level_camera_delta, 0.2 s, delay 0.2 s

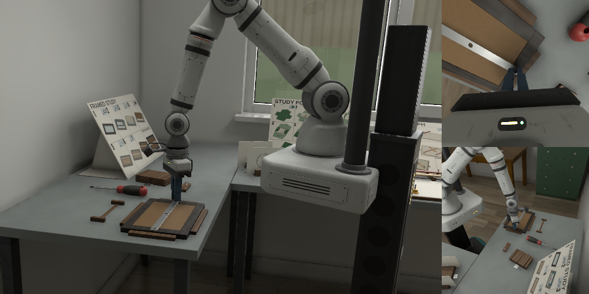R -114 418 1147, 1 100 0, -47 1 88, 8. Base. Camera 450, 1 22 98, 100 -5 0

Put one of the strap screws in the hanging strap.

R500500500500515500515
